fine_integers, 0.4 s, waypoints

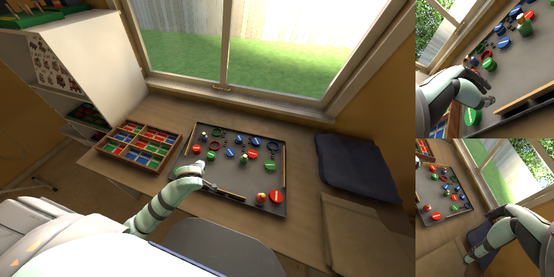R 297 -365 441, -1 0 -100, 92 39 -1, 81, tips 13 -10 103, 18 89 104, 3 90 105. L 346 152 86, 1 1 -100, -98 -20 -1, 14, tips 13 -26 104, 18 -53 105, 4 -52 105. Camera 101 24 665, 60 22 -77, 32 -95 -2
29741,-36492,44145,-17391,-26103,72,8060,1260,-1036,10329,1783,8899,10428,339,8963,10528,34571,15218,8618,-24251,19765,9,1366,1256,-2634,10400,1805,-5275,10513,372,-5246,10497

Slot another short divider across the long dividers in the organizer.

29795,-36487,44156,-17388,-26101,70,8060,1258,-1031,10331,1785,8896,10429,337,8960,10529,32549,6207,7038,-22267,22192,44,1362,1242,-2647,10398,1803,-5281,10512,374,-5252,10494
